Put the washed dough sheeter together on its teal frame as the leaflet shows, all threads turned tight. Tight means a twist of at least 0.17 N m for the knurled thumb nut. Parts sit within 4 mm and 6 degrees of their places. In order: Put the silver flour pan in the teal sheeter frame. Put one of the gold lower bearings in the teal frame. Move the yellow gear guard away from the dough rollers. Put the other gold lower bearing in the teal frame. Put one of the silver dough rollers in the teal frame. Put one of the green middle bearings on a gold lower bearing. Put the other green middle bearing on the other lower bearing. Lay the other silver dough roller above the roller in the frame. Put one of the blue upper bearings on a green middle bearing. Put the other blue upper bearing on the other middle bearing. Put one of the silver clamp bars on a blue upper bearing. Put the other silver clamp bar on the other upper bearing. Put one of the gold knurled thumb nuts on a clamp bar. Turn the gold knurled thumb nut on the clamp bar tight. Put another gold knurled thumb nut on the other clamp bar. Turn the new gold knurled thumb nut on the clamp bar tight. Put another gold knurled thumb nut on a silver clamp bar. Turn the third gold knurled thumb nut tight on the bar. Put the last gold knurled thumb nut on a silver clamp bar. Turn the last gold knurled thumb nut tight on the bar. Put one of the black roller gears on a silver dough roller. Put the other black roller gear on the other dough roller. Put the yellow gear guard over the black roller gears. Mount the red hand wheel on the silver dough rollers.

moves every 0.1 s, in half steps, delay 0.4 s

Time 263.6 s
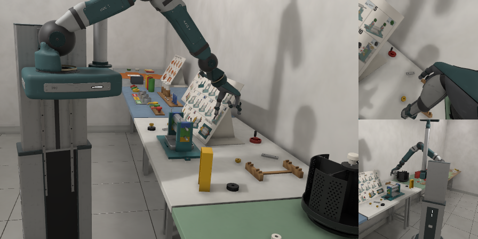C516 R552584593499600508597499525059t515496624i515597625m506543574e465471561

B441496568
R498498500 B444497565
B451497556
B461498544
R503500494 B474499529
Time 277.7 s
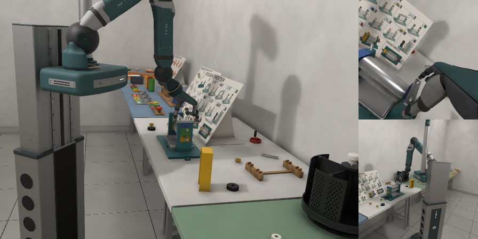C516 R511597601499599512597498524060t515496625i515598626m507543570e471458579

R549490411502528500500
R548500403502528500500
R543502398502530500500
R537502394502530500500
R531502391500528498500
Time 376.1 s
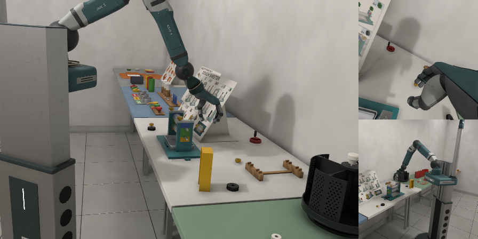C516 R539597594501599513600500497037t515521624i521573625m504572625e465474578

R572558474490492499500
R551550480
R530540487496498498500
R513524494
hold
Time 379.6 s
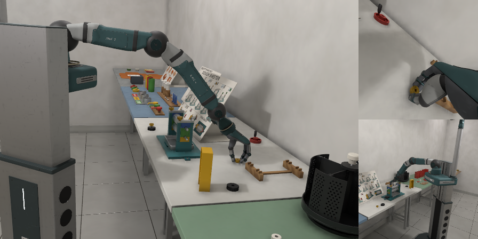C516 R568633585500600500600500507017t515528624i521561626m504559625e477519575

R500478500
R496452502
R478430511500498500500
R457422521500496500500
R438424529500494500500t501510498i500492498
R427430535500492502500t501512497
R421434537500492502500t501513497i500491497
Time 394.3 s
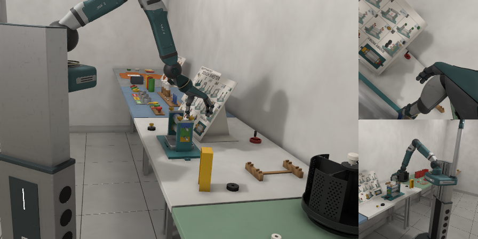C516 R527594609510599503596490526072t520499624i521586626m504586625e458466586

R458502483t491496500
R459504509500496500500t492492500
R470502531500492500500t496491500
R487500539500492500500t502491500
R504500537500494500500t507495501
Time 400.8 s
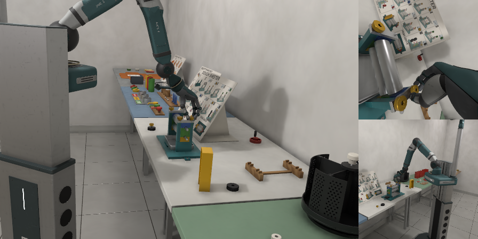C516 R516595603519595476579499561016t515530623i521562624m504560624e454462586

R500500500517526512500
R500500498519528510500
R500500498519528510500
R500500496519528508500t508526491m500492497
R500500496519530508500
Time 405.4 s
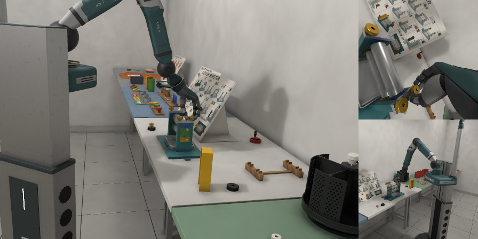C516 R516595603513597480583500555020t515529624i521565625m504564626e454462586

R500500496519530508500t503522493i499488496m501494497
R500498496519530508500t503520493
R502498496519530506500t504521493i499488496m500492497
R503498494520530504500t504523492i499486496m500490496
R501498494520530504500t504525491i499486495m500489496
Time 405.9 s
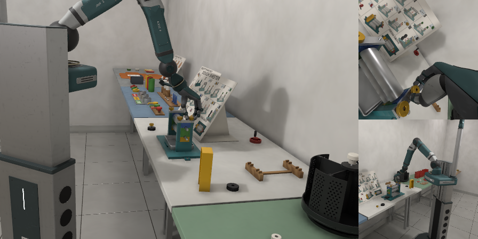C516 R516595603504600491593500537017t514530624i521563625m504562625e454461585

R501500494520530502500t505527489i499485494m500489495
R499500492522530503500
R499500492522530501500i499487495
R499500490522530499500
R499500490522528499500t509526490
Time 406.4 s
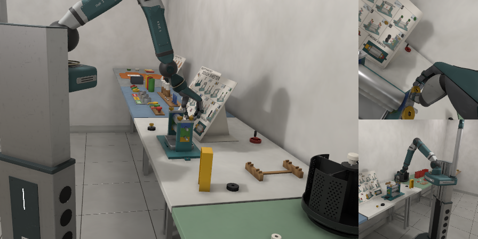C516 R516595604499600510599500511015t513531624i521560624m504563625e455462584

R499500492514518500500
hold
hold
R500500498500500500500
hold
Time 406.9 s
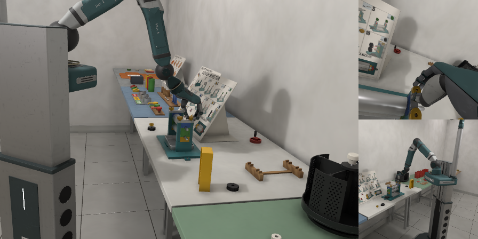C516 R516594604504596528599500487015t511532623i521561625m503563625e456462583

R500500498t511526490i499486494
hold
R500500500500500500500
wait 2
Rt511526489
Rt511525491
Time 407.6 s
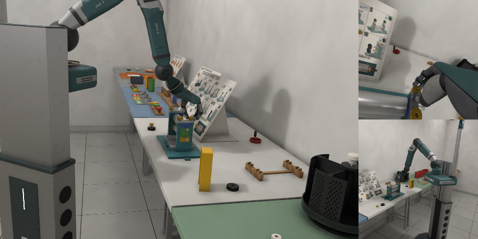C516 R516594604504596528599499487014t512532623i522560625m503563625e456462583

R500500498t505512497i499494498m501495499
R501500494502502502500t499500500i500501500m500501500
R501500494502504502500t499498500i500502500m500502500
Rt500496500i500504500m500504500
Rt501492500i499508500m500508500
R498500498500500500500t502492500i499509500m500506500
Rt502496500i499506500m501503500
R500500500t502499500i499502500
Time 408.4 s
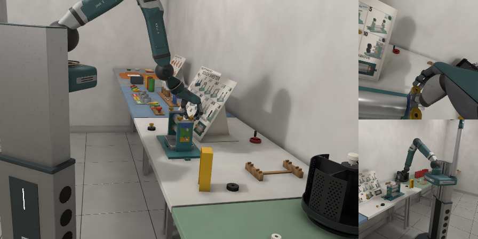C516 R516594603504596528599500486019t512529624i523563625m503565625e456462583

R500500500494494499500
R502500502486482500500
R502500504482476502500
R502498504482474502500
R500498504482474500500
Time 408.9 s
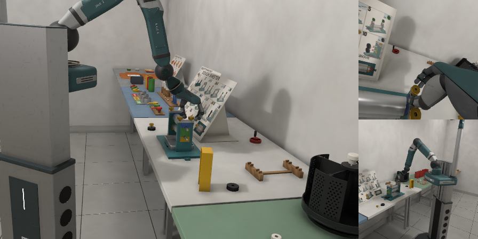C516 R516595603504596527599500486034t514522624i521572625m504571625e455462582

R500500504482474498500
R500500504482474498500
R500500504482476498500
R500500504482476496500
R500500504482474496500
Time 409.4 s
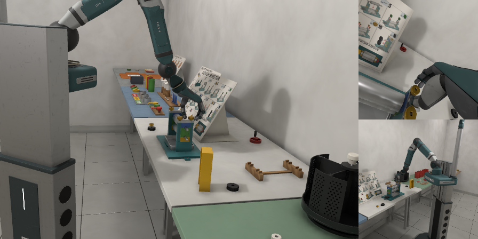C516 R516595603499599511600500509034t515522624i521571625m504571625e455462583

R498500504483474494500t500504500i500496500m500496500
R498500504485476494500
R498500502489482495500t500504500m500496500
R500500502494490497500t500503500i500497500m500496500
R500500500500500500500t500503500i500497500m500496500
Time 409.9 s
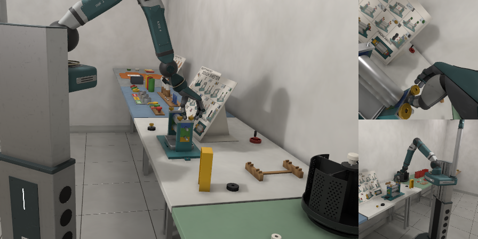C516 R516595603502600494594500533033t515523624i521571625m504571625e454461585

R500500500506510503500t500503500i500497500m500496500
R500500498511518505500t500503500i500497500m500496500
R502498496515524506500t500499500i500496500m500501500
R502498496517528506500i500501500m500499500
R500500496519528506500t501511497i500495498m500496498
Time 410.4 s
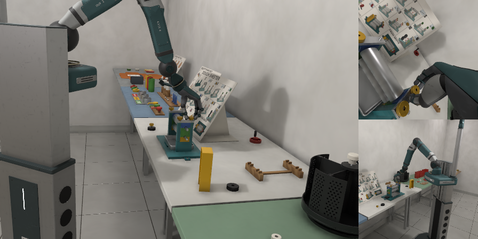C516 R516595603506599488591500542022t515528624i521565625m504564625e454461585

R500500496520528504500t502520494i500490496m500493497
R500500496520528502500t502516495i500491497
R501500494520528500500t502517495i499490497m500493498
R499500494520528500500t503517495
R499500494520528500500t504519493i499489496m501492497
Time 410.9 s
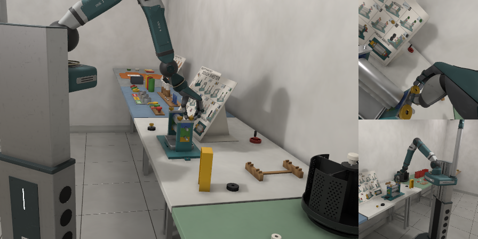C516 R516595603499600503598500519018t515530624i521563625m504563625e455461584

R499500494522528499500t505522492i499487495m501491496
R499500494516522498500t506524491i498485495m501490496
Rt507524491i498485494
Rt508524491
hold
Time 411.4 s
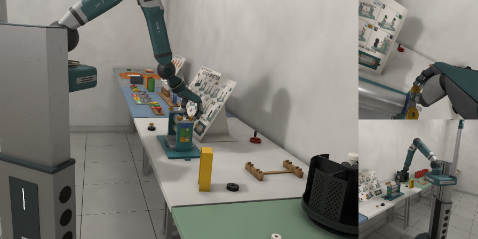C516 R516595603502597523600500493015t512532623i522562624m504563625e455462583

R500500498500500500500
hold
Rt510524490
hold
hold
R500500500
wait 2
Rt510524491
Rt507516495i499490497m500493498
Rt502504499i500498499m500498499
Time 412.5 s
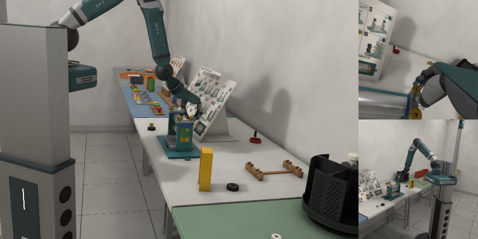C516 R516595603504596528599499487015t512532623i522562625m504563625e456462583

Rt500499500i500502500m500501500
Rt500497500i500504500m500504500
Rt501493500i500506500m500506500
Rt502492500i499507500m500507500
Rt503494501m500504501
Rt502498501i499502501
R500500498498496500500
R500500500488486503500
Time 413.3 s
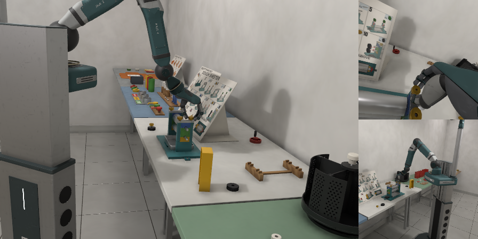C516 R516595603504596528599500486029t513525623i522568625m504569625e456462583

R502498502480476502500t501500500
R502498502478472501500
R500500504478470499500
R500500504478470497500
R502498504480470498500
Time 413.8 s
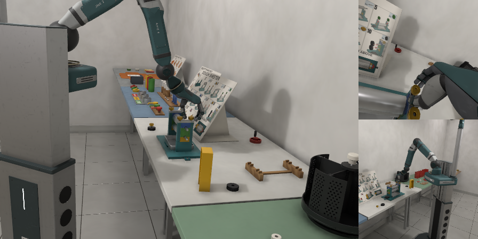C516 R516595603501598520600500496033t514523624i521570626m504571626e455462583

R500498504480472498500
R498500504480472496500
R498502504481470494500
R498502504481470492500
R497500506481470492500
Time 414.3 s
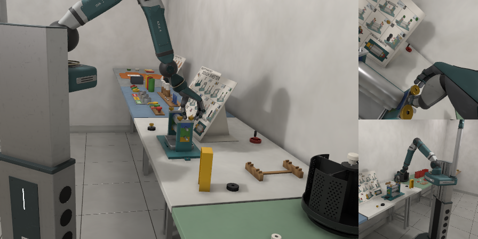C516 R516595603500600500597500524033t515523624i521570626m504571626e454461584

R496500503481470490500t500504500i500494499m500494499
R496500503481472488500
R498502504483474490500t500504500i500494500m500494500
R500502502489484493500t500504500i500496500m500495500
R498500500498496498500i500501500m500495500
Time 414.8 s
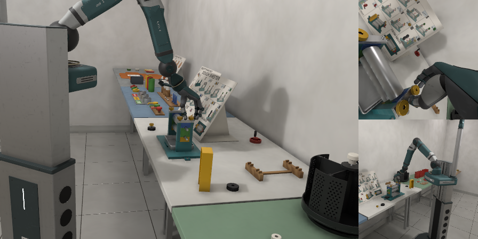C516 R516595603511598482586500551031t515524624i521569626m504570626e454461586

R498500500506506503500t500504500m500495500
R500500498509514507500t500504500m501500500
R502498498515522510500t500501500i500498500m500499500
R502498498517528510500t501511497i499491498m500495498
R504498497519528510500t503521492i499485495m500490496
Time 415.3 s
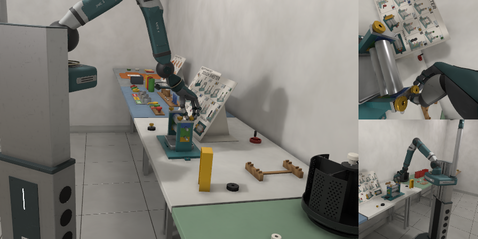C516 R516595604517596477580500559020t515529624i521566625m504562626e454462586

R502500496519528510500t503522492i499486495
R502498496519530508500t504520493i499488496
R503498494519530506500t505523492i499487496m501491496
R503498494520528504500t506526490i499486495m501489495
R501500494520528504500
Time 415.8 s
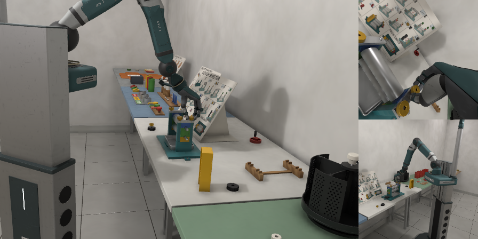C516 R516595604504599490592500538016t513531624i521562625m504562625e454461585

R501500492520530504500
R501500492520530502500
R499500490520530500500t506525490
R499500490518526500500
R499500492510516501500
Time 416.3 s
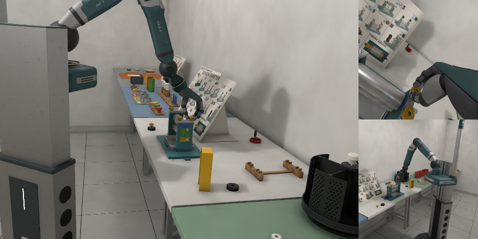C516 R516595604499600509599500512015t514532624i521561624m504563625e455462584

R499500494504506500500
Rt509525490m500487495
hold
Rt506517494i500492497m500491497
R499502494t501504499i500498499m500498499
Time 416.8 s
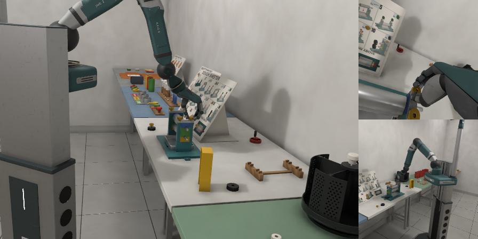C516 R516594604501598521600500495015t512532624i521560624m505564625e455462583

Rt499499500i500502500m500501500
Rt499497500i499504500m500504500
R498500496t500493500i499506500m500507500
Rt502490500i499510500m500510500
R500492498t502492500i500511500m500506500
R498472498498498500500t502497500i500505500m500502500
R493458495494494499500
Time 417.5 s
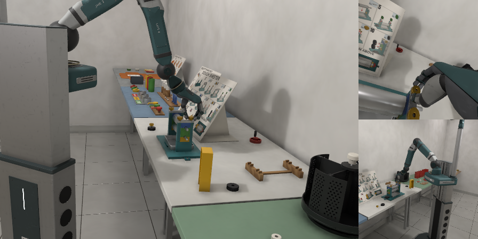C516 R516595603501598522600500494022t512529624i521564625m504566625e455462583

R479462487488486499500
R468474482480478500500
R464480480478474499500
R468484480480476500500
R476488485484482500500
